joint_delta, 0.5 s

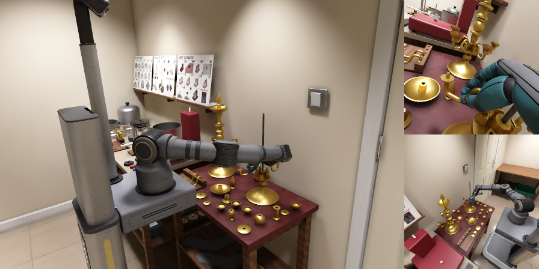R joints 52 93 73 61 -25 73 -66, 523 -4 147, -32 39 -86, 44 87 23, 0, tips 12 35 104, 19 44 104, 4 49 105. Torso joints 583. Base. Camera -271 -860 704, 51 80 -31, 83 -55 -6

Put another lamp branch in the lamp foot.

R493508496485500503491500t500500500i500499500m500499500
